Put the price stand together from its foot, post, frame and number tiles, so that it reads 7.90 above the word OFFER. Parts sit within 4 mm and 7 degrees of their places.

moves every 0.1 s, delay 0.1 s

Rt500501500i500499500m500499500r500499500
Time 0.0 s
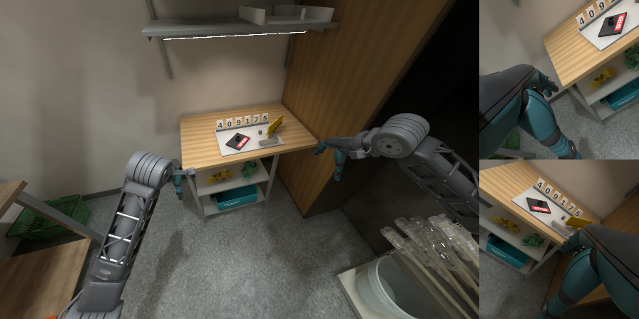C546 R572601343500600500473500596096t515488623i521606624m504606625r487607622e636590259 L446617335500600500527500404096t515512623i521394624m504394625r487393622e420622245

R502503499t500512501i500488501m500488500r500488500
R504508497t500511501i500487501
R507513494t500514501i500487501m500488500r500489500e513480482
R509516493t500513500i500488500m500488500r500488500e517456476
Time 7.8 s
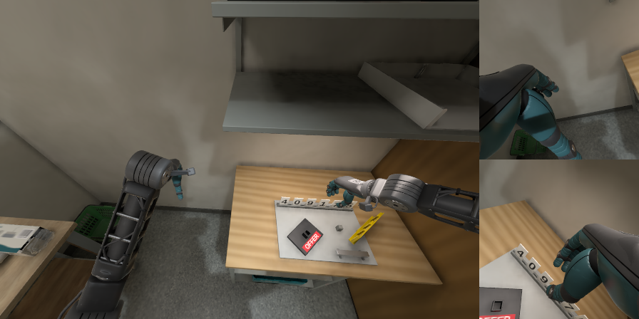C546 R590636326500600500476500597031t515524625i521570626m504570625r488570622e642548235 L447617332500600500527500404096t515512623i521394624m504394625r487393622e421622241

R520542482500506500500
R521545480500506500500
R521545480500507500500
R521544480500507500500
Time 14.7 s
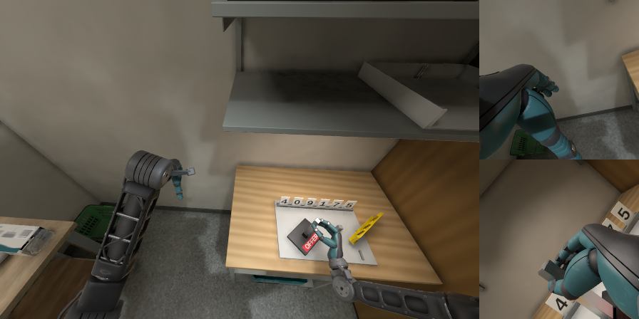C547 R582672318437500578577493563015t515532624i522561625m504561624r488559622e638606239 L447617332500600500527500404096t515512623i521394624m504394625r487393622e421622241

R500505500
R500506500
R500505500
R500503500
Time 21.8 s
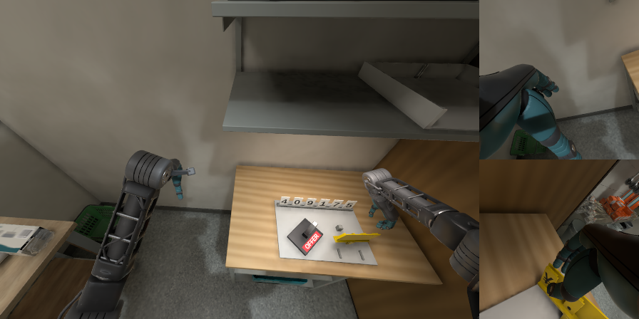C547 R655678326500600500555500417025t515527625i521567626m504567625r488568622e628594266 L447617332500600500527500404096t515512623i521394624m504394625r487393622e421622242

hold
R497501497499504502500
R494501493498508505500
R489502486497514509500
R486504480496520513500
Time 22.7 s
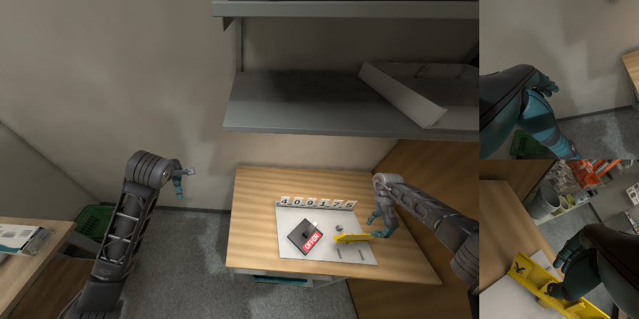C547 R647680316477597497522502402025t515527625i521567626m504567625r488568622e630596264 L447617332500600500527500404096t515512623i521394624m504394625r487393622e421622242

R496501495500505504500
R499500498
hold
hold
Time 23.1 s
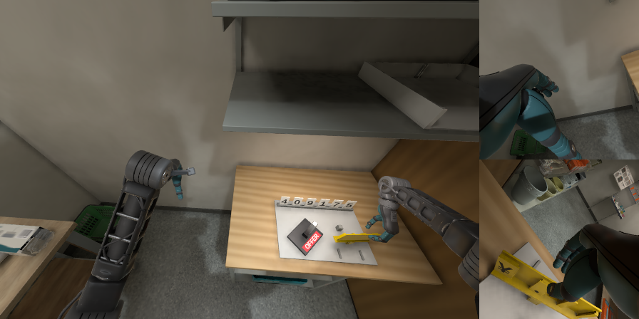C547 R644680313470595499511503401025t515527625i521567626m504567625r488568622e631596262 L447617332500600500527500404096t515512623i521394624m504394625r487393622e421622242

R498505500499500501500
R495511499
R491520499
R490525498t500505500i500494500m500495500r500494500
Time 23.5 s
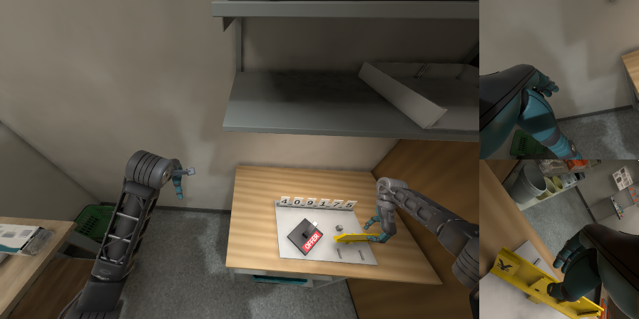C546 R643683313469595498511502401025t515527625i521567626m504567625r488568622e630597263 L447617332500600500528500404096t515512623i521394624m504394625r487393622e421622242

R491523498499500500500
R494516499t500505500i500494500m500495500r500494500
Rt500505500i500493500m500495500r500494500
R500502500t500505500i500494500m500495500r500494500
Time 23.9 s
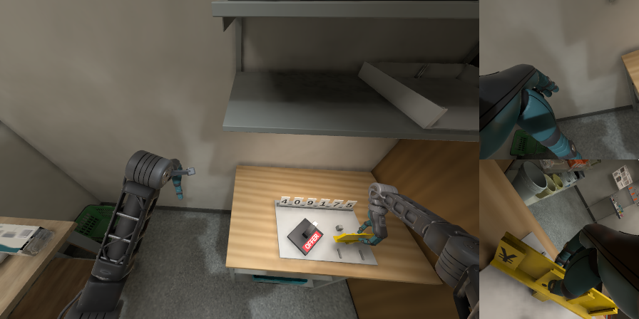C547 R640692313469595497511501401015t515532625i521561626m504562625r488562622e626602265 L447617332500600500528500404096t515512623i521394624m504394625r487393622e421622242

Rt499505500i500493500m500495500r500494500
Rt499500500m500495500r500494500
Ri500498499m500495500r500494499
Rt500501499m500494500r500500499
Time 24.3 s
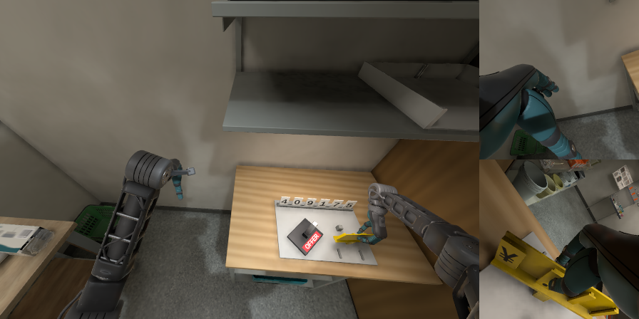C547 R640692313469595497511501401008t515533625i521556627m504556626r487555622e626602265 L447617332500600500527500404096t515512623i521394624m504394625r487393622e421622242

Rt501510497i500494498m500499499r500498499
Rt502518495i499490497m501499498
Rt502524492i499486496m501496497r500498499
Ri499486495m501495497r501497499
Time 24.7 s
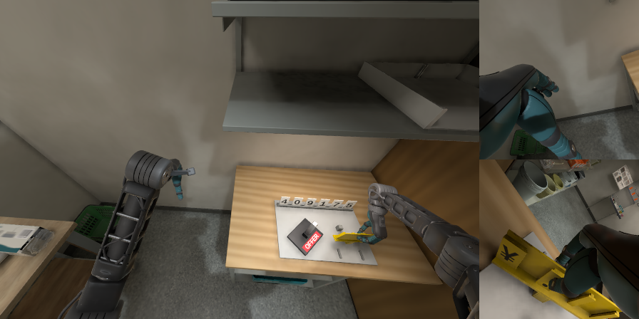C547 R640692313469595497511501401006t515534625i521555626m504555625r487554622e626602265 L447617332500600500527500404096t515512623i521394624m504394625r487393622e421622242

Ri499485494m500494497
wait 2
R499496500
R499489500
R500480500500502500500
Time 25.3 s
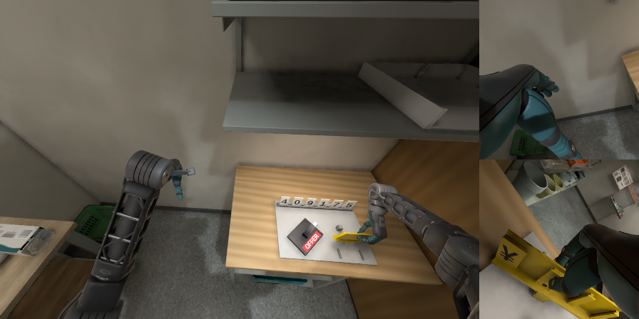C547 R639691313469595497511501401005t516534625i522554626m504555625r488554622e626602265 L447617332500600500527500404096t515512623i521394624m504394625r487393622e421622242

R500474501500504500500
R499473501500510500500
R496476500500518499500
R494482499500526499500
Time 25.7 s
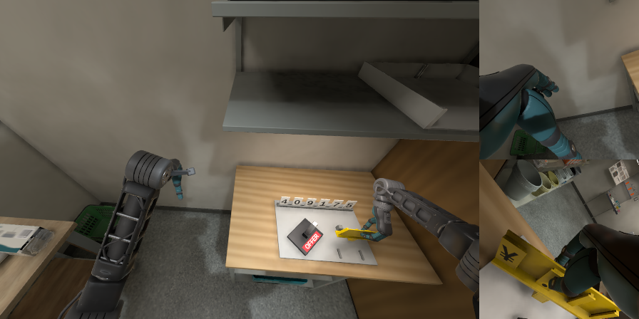C547 R639682313469595500504501400005t516534625i522554626m504555625r488554622e631596261 L447617332500600500527500404096t515512623i521394624m504394625r487393622e421622242

R493489499500533499500
R491493499499537499500
R490493499499538499500m501496498r500496498
R489493500499538500500
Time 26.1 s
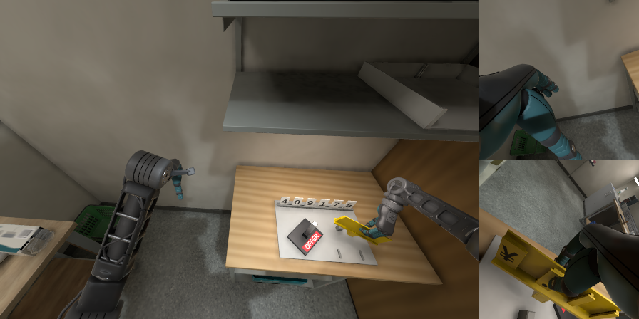C547 R636676313474596513460501408005t516534625i522554626m504555625r488554622e637591255 L447617332500600500527500404096t515512623i521394624m504394625r487393622e421622242

R489493500499539500500
R487493500499539500500
R486492500498539499500
R485491501498539500500
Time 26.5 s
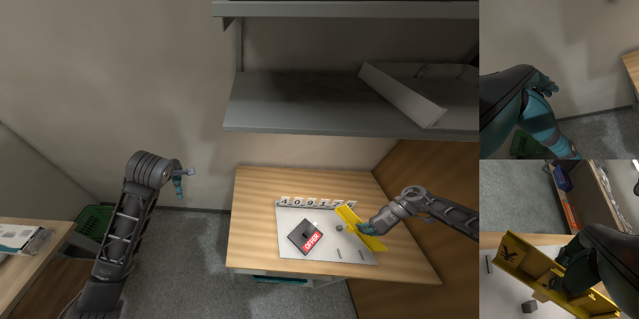C547 R631673313485596523417501444005t516534625i522554626m505555625r487553621e643580246 L447617332500600500527500404096t515512623i521394624m504394625r487393622e421622242

R485490501498538500500
R484489501498538500500e504468479
R482488501498539500500
R479486501498539501500
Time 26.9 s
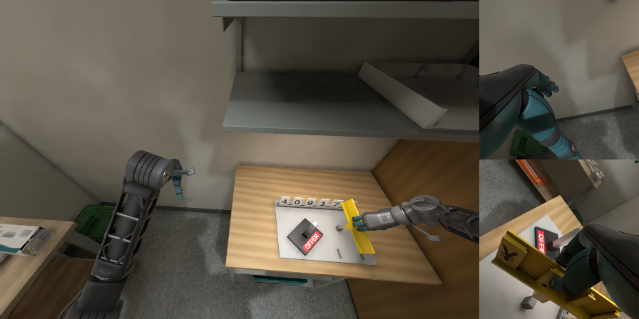C547 R625669314500597524400500496005t516534625i522554626m505555625r487553621e645566239 L447617332500600500527500404096t515512623i521394624m504394625r487393622e421622242

R477484501497538502500
R473480503497537502500
R469476505497535503500
R463474506496530504500
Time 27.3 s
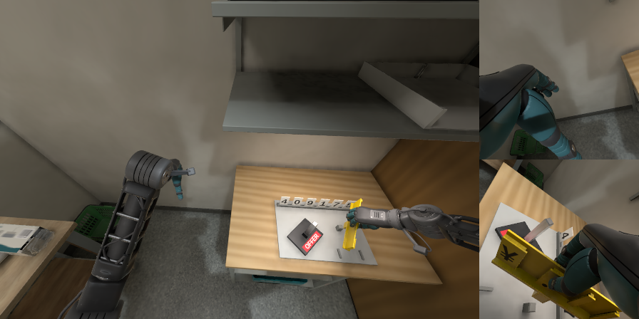C547 R616662314509598517414499551005t516534625i522554626m505555625r487553621e644553233 L447617331500600500527500404096t515512623i521394624m504394625r487393622e421622242

R459473506496523505500
R454475506496512506500
R453479506496503507500
R456485505496496506500
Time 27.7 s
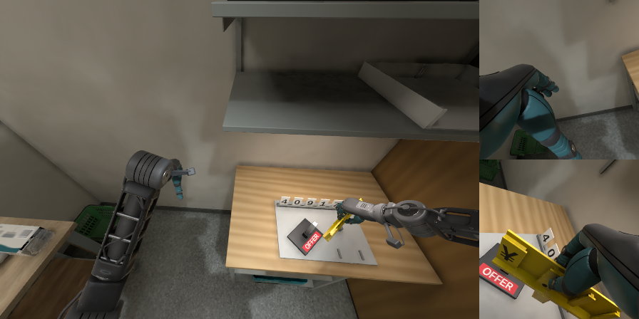C546 R599651316507599508435498576005t516534625i522554626m505555625r487553621e636537241 L447617332500600500528500404096t515512623i521394624m504394625r487393622e421622242

R462490504497492505500
R471495502498492504500
R482498500499495503500
R491499500
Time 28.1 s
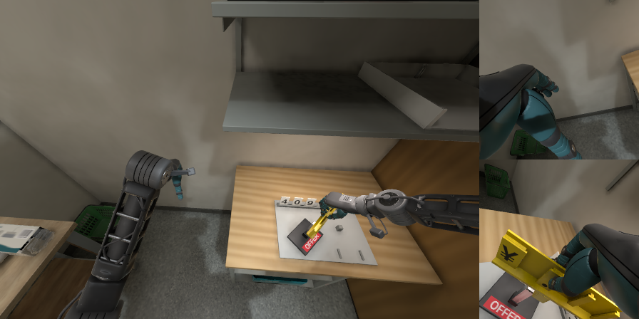C546 R582647318499600504429497571005t516534625i522554626m505555625r487553621e631534248 L447617332500600500528500404096t515512623i521394624m504394625r487393622e421622242

hold
R500500500500499500500
hold
R501499500500500500500
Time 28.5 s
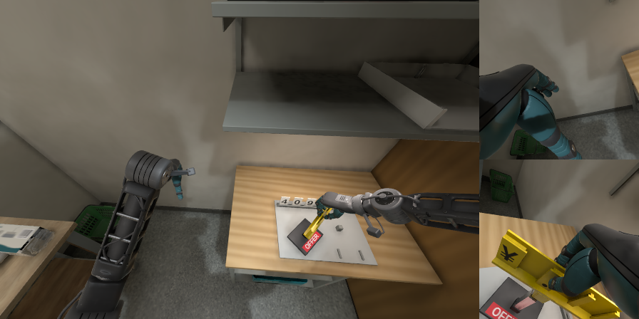C547 R579647317498600503428496569005t516534625i522554626m505555625r487553621e631535249 L447617332500600500527500404096t515512623i521394624m504394625r487393622e421622242

R500500501
R499502501499502500500
R498504501499504500500
R498505501499504499500
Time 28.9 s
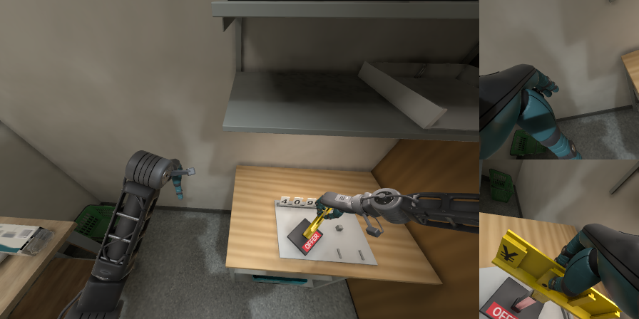C547 R579648318498600502429497571005t516534625i522554626m505555625r487553621e631535249 L447617332500600500528500404096t515512623i521394624m504394625r487393622e421622242

R498505500498504499500
R498505501498504500500
R499505501t501522492i497485494r501495498
R500505500
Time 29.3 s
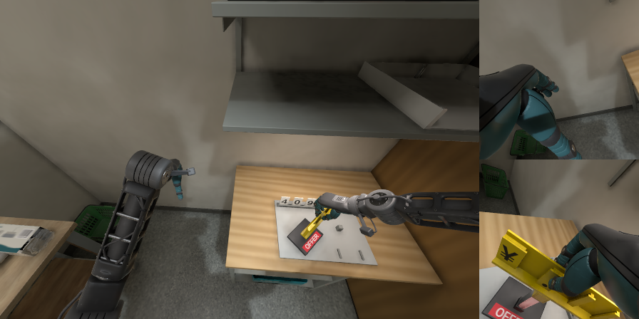C547 R579650318499600500433499574005t516534625i522554626m505555625r487553621e629534252 L447617332500600500528500404096t515512623i521394624m504394625r487393622e421622241

R500505500
R500506500
R500506500
R501505500
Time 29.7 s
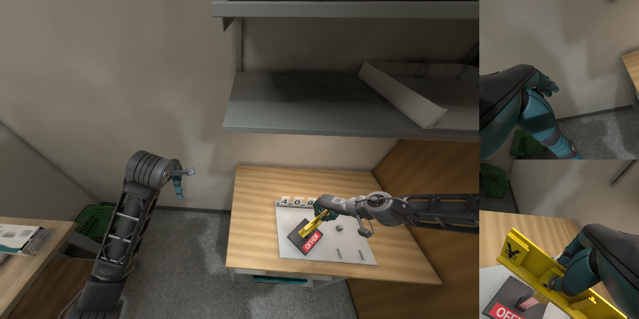C547 R578652318499600500433499574005t516534625i519555626m505554625r488551621e629536254 L447617332500600500528500404096t515512623i521394624m504394625r487393622e421622242

R500500499m500498499r500498499
R500499499
hold
hold
